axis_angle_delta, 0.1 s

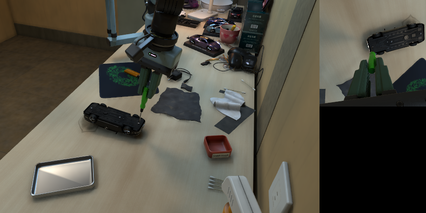R 438 -258 148, -15 -14 -98, -75 -63 20, 14. Camera 901 -485 484, -70 40 -60, 47 88 4

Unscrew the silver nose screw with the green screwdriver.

position: 0.1 0.1 0.1; rotation: -0.15 -0.13 -0.98 31.6; gripper: 0.7
